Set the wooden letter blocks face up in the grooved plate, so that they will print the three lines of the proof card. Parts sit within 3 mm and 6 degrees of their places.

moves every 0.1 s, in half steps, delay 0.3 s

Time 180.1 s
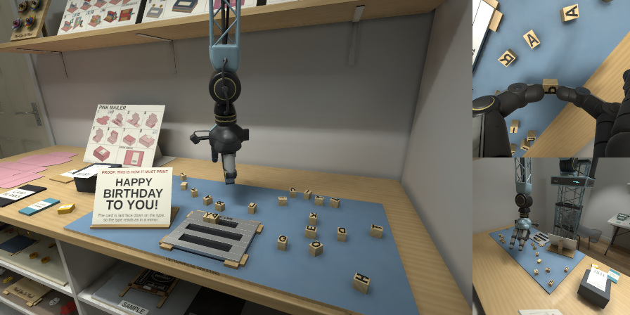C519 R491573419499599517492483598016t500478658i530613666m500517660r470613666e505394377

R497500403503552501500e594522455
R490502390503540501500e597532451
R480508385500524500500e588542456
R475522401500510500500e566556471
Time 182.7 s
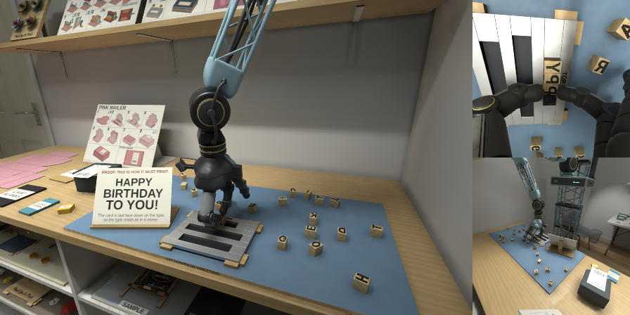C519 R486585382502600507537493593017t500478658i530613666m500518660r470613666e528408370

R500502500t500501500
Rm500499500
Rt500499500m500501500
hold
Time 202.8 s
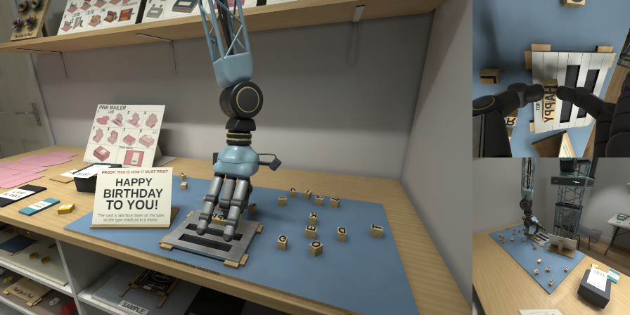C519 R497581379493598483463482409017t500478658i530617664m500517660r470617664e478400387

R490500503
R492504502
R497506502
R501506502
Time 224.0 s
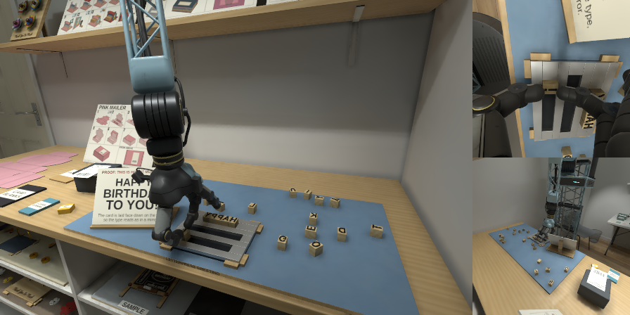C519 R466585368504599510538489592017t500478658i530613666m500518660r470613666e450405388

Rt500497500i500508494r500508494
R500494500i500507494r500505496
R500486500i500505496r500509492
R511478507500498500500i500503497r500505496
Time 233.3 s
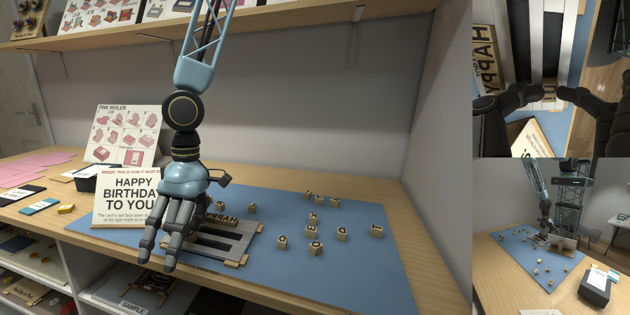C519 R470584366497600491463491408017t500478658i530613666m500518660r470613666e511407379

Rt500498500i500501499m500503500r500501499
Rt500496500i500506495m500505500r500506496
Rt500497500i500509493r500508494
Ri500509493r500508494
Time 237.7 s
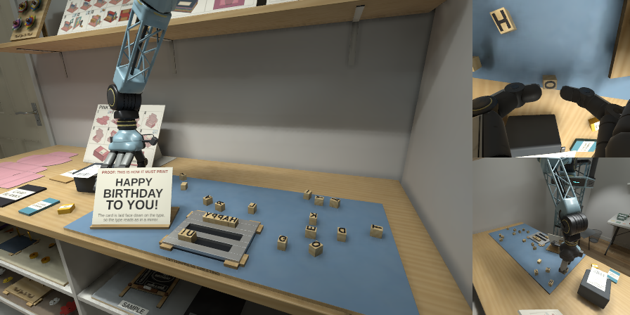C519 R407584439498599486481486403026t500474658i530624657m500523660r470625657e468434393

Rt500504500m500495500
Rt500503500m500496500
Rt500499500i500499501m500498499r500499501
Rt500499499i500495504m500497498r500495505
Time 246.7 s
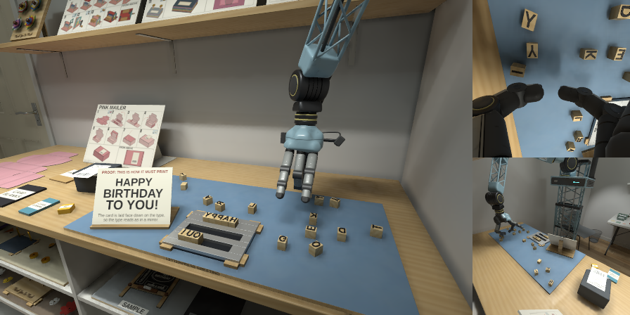C519 R549577406494599487459486410020t500477658i530624657m500520660r470624657e559418343

hold
R500500500
hold
hold
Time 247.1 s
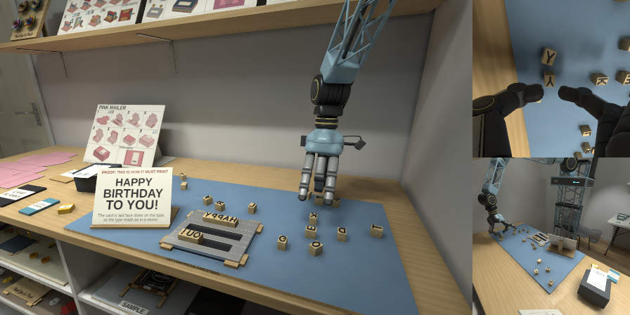C519 R558579407494599487458486410020t500477658i530624657m500520660r470624657e561422341

R499502498
R499518498
R496534498
R497536499
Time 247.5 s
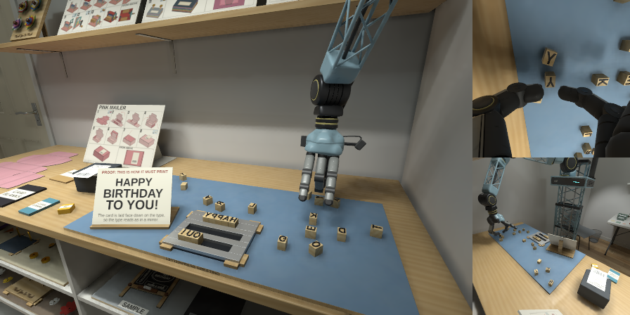C519 R558579407494599487458486410020t500477658i530624657m500520660r470624657e561422342

R499526498t500502500m500498500
Rt500505500m500495500
R500504500m500495500
Rt500504500m500495500
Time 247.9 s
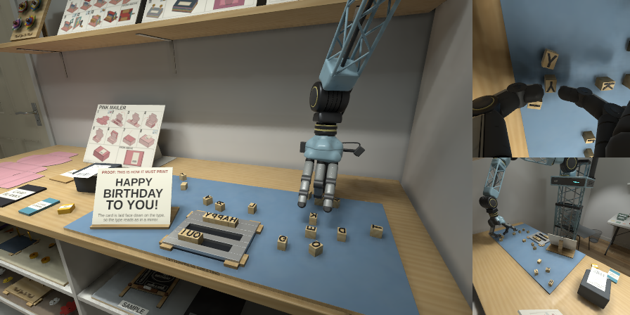C519 R558585407494599487458486410020t500477658i530624657m500520660r470624657e561427343

R500500500t500504500m500498500
Rt500499500m500498499
Rt500499499i500496504m500497498r500496504
Ri500494505r500493506
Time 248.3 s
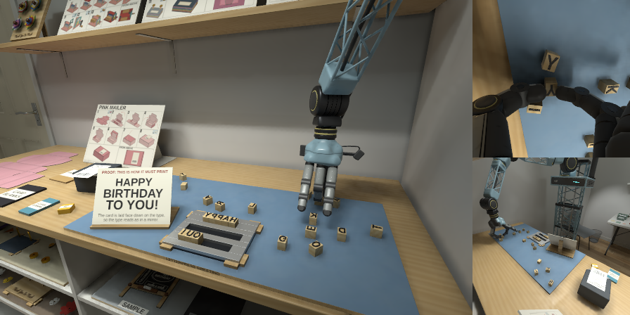C519 R558586407494599487458486410012t500481658i530624657m500516661r470624657e561427343

Rt500501499i500493506m500497499
Rr500497502
Ri500495504r500497502
R500498500r500496503
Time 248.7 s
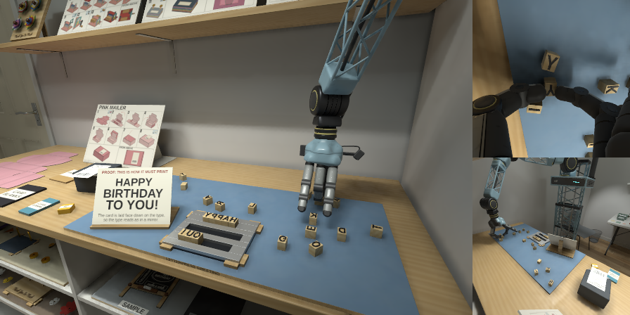C519 R558586407494599487458486410011t500480657i530619662m500515660r470618662e561427343

R500486500
R496472498500502500500r500497502
R482460492502510499500
R461458483502518499500
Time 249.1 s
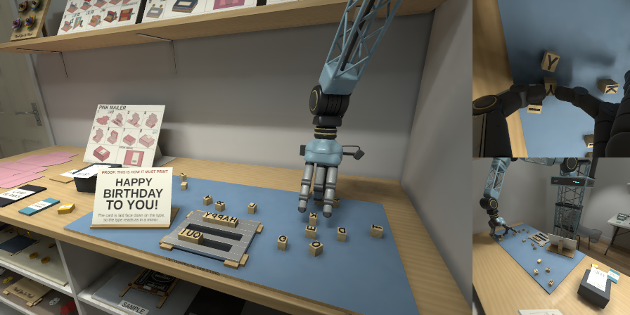C519 R558585407494599487458486410011t500481658i530615665m500515660r470615665e561426343

R433470476503532498500
R409486467505544497500
R397500462505550497500
R400504463504548495500
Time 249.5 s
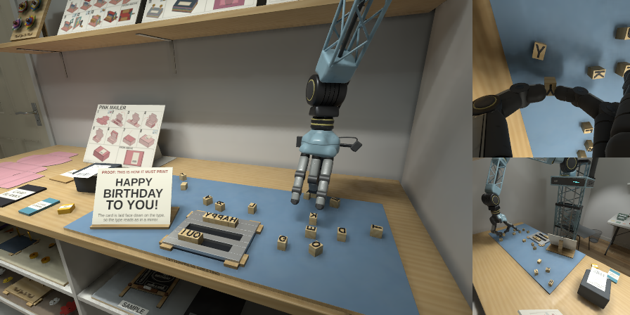C519 R551578404494599490447488416011t500481658i530614665m500515660r470613666e559415343

R420516470502538496500
R444528479501528497500
R472532488500514500500
R488526495
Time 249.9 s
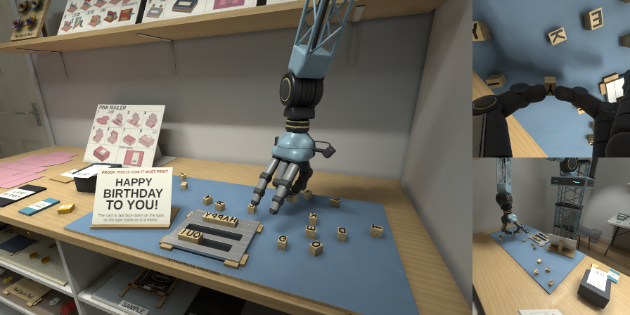C519 R531579397495600496422494437011t500481658i530614665m500515660r470613666e545404355

R499518498500500500500
R500514500
R500510500
R500506500
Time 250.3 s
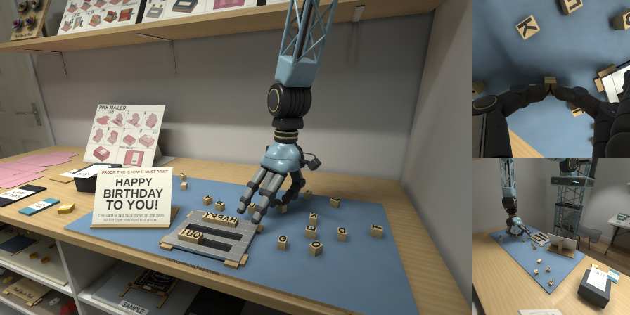C519 R528585395495600496418494443011t500481658i530614666m500514660r470613666e541407359

hold
hold
hold
R500502500t500501500m500499500
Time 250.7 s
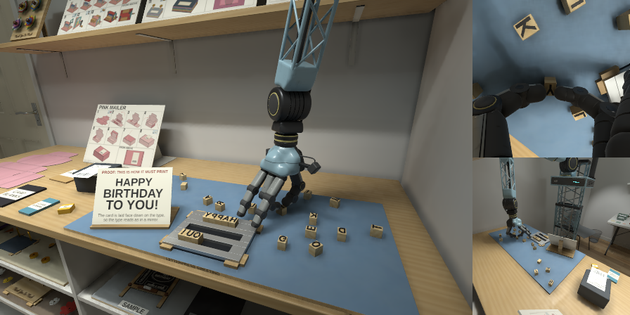C519 R528586395495600496418494442011t500481658i530614666m500514660r470613666e541408360

Rt500499500m500501500
hold
Rt500498500m500501500
Rt500498500m500502500
Rt500496500m500504500
Rt500499500i500501499m500502500r500501499
R500490500t500497500i500506496m500505500r500506495
R503478501500504500500t500496500i500508494m500506500r500509493
R518466503500518500500t500497500i500508494m500505500r500508494
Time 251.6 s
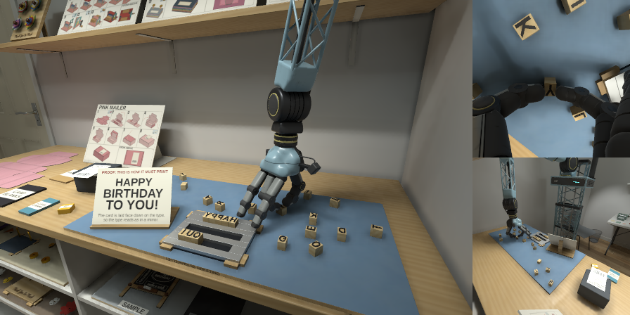C519 R527586396495600496418494442017t500477658i530614666m500518660r470613666e541408360

R536464507499536503500i500505496r500506496
R567474512499562505500i500502498r500504497
R594490515499584505500i500502498
R609500518500598507500
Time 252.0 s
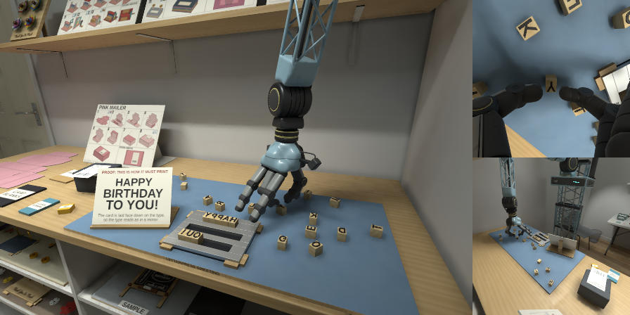C519 R530581396495600497414494449025t500475657i530623659m500523660r470622659e543404356

R612500519501604506500
R607500517501600506500
R597500516503592505500
R574502513502570503500
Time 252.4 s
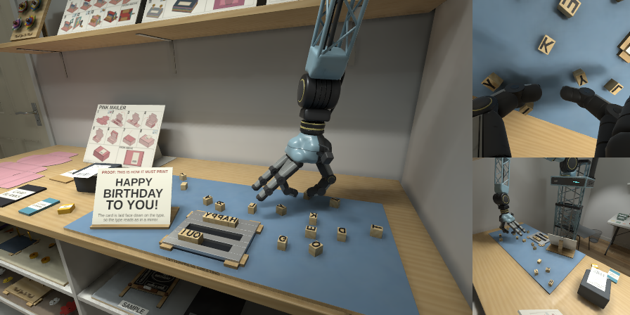C519 R548579400490599500401490507026t500474657i530624657m500523660r470625657e555408346

R549500509503546501500
R523500503502522499500
hold
hold
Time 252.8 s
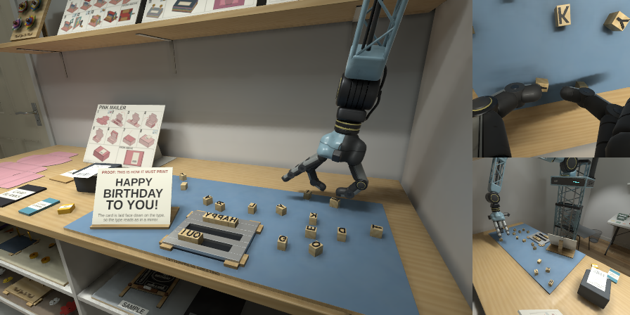C519 R566579403488599508422486561026t500474657i530625657m500523660r470625657e559411341

R498500501
R498502501
R500518500
R500534500
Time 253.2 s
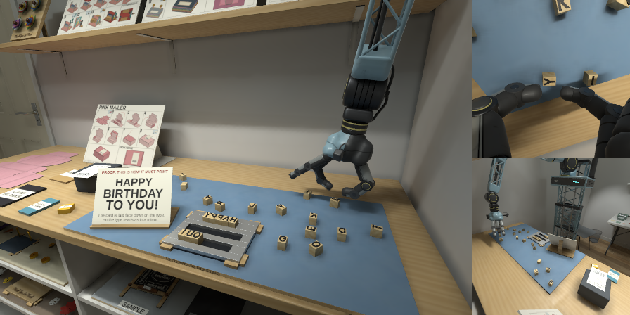C519 R568579403490599509426486566026t500474657i530625657m500523660r470625657e559410341

R499538498
R500526500t500502500m500499500
R499512498t500505500m500495500
R500504500
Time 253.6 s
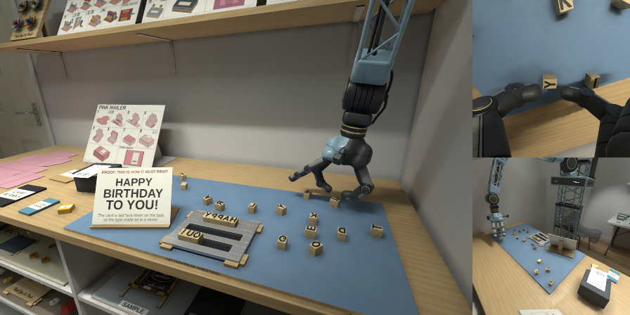C519 R568584403489599509426486566026t500474657i530625657m500523660r470625657e559415342

Rt500504500m500495500
Rt500503500m500496500
Rt500499500i500499501m500498499
Ri500495504r500497502
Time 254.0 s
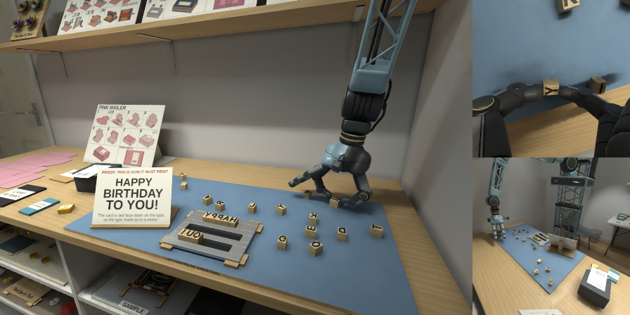C519 R568586403490599509426486566018t500478657i530625657m500519660r470625657e559417343

Ri500494505r500496504
Rt500501499i500494505m500497499r500494505
Ri500494505r500493506
Ri500495504r500495504
R500498500i500496503r500497502
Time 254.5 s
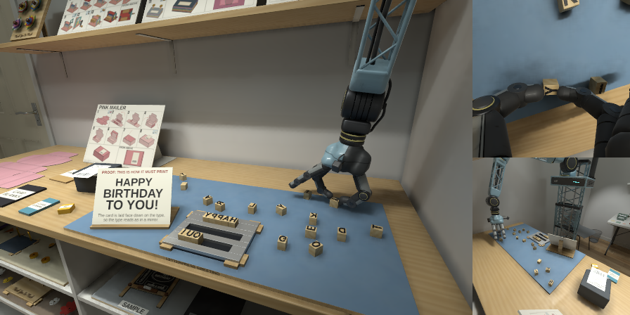C519 R568586403490599509426486566018t500477658i530620661m500518660r470622660e559417343

R500486500
R496470498500498500500r500498501
R481456490500486500500i500499501r500498502
R457452481501472502500
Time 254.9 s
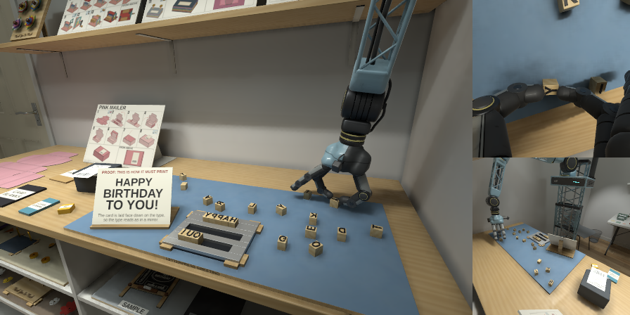C519 R568586403490599509426486566017t500478657i530614665m500518660r470615665e559416343

R426464467501454502500
R398484455499438503500t500502500i500501499r500502498
R380498447499426503500
R374500445499422503500
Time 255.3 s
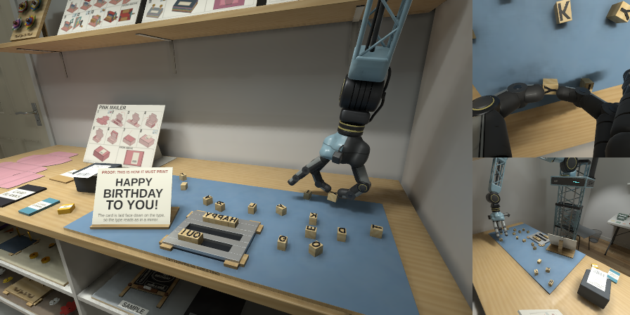C519 R560577399488599508415486551017t500478657i530613666m500518660r470614666e558406340

R372500442499420503500t500502499i500499500r500498501
R370500443499420503500
R372500442499420503500
R372500442498422501500
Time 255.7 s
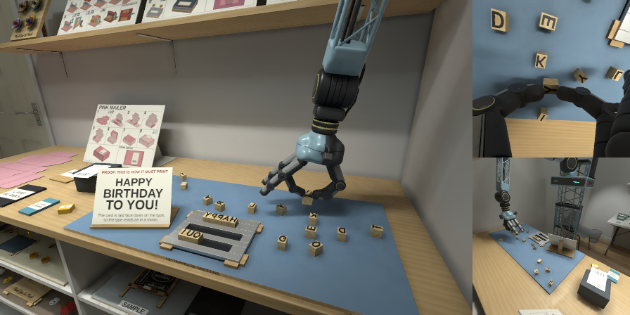C519 R538577389485599501401485507016t500478658i530614665m500518660r470616664e553401345

R376500444497424502500
R381498449497428502500e414490568
R390500450497434502500e424498557
R396502451498438501500e434504549
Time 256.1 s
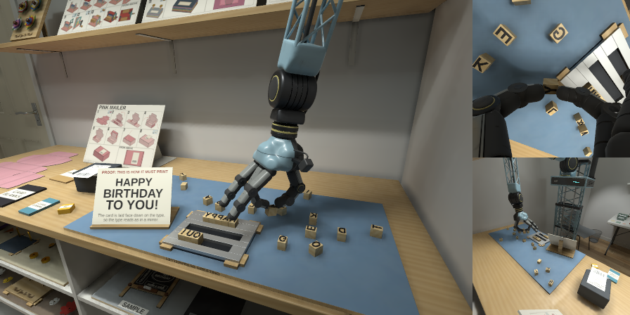C519 R512577377486599493413484453016t500478658i530613666m500518660r470613666e537397359

R403506456498442501500e450518538
R420514465498452501500e465528532
R443522473498466501500e470532529
R473522485498482501500
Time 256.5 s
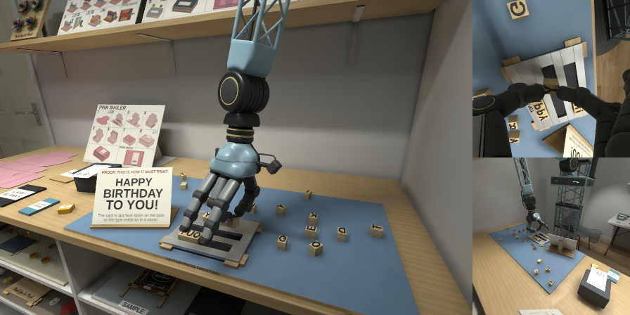C519 R490577367490598486444483419016t500478658i530613666m500518660r470613666e523397369

R490518494
R500508500
hold
hold
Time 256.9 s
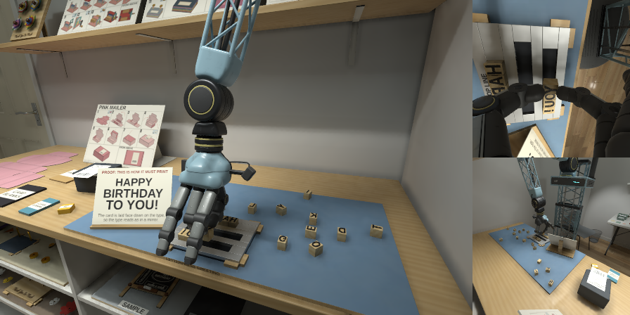C519 R480581362493598483463482409016t500478658i530613666m500518660r470613666e518402374

hold
R497502502
R495504503
R492504502
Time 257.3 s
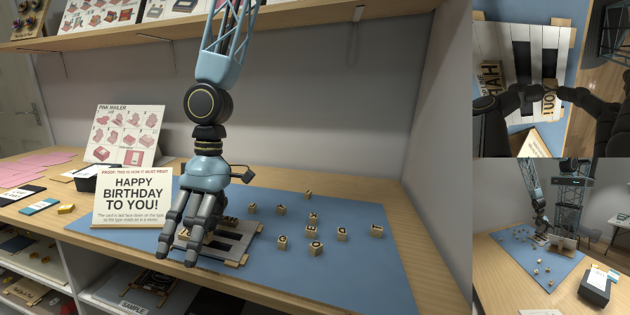C519 R480582362493598483463481409016t500478658i530613666m500518660r470613666e518403374

R495504503
R497506502
R499506503
R500504500503500498500e504504500
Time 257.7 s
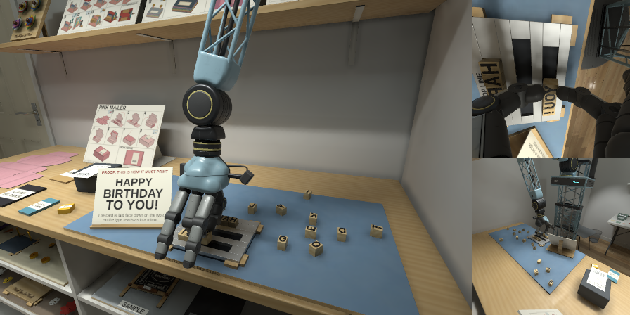C519 R479582363493598483463481409016t500478658i530613666m500518660r470613666e518404375

R501504497509500495500e506506499
R499504494510500494500e519512494
R496506493513500495500
R496506498513500495500e559528475
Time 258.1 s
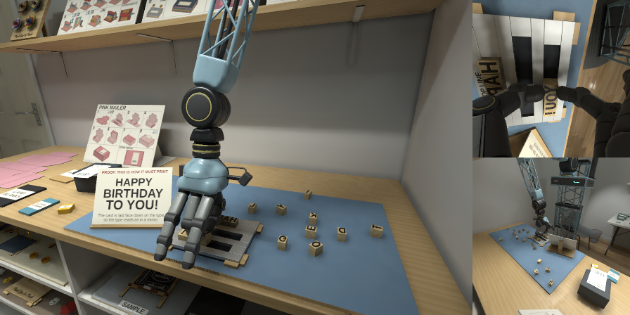C519 R479583363494599484463483409016t500478658i530613666m500517660r470613666e518405375

hold
Rt500501500m500498500
R497500499
hold
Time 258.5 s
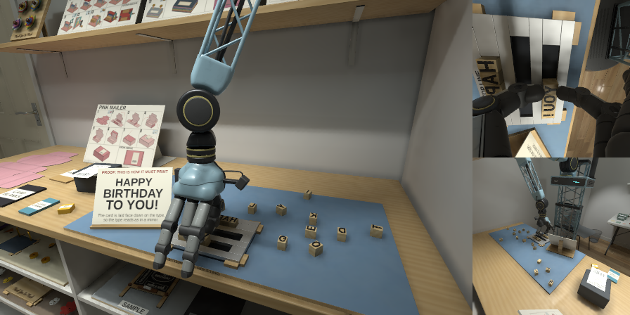C519 R479584363498600493463492408015t500479657i530613666m500517659r470613666e526409372

Rm500499500
R500502500t500500499m500500499
R500504500t500499500m500501500
hold
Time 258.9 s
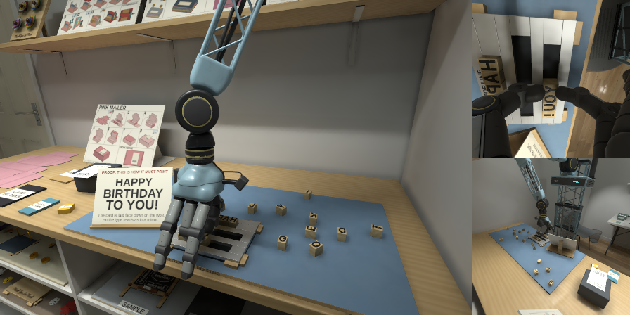C519 R479584363498600493462493408014t500478658i530613666m500516659r470613666e526409371

Rt500499500m500502501
Rt500498500m500503501
Rt500496500m500506501
Rm500507501
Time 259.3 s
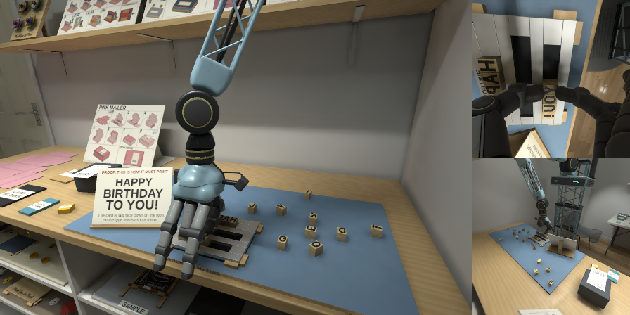C519 R479585363498600493462493408015t500478658i530613666m500516658r470613666e526410371

Rm500507501
Rt500499500m500505501
R500494500i500504497m500502501r500504497
R500486500i500508494m500500501r500508494
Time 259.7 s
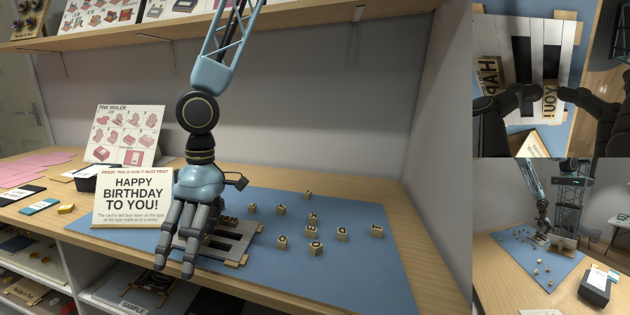C519 R479585363498600493462493408023t500475658i530613666m500521659r470613666e526410371

R506476515i500509494r500509493
R517472541i500507495r500507494
R523476560i500504497r500504496
R520486562i500502498r500503498
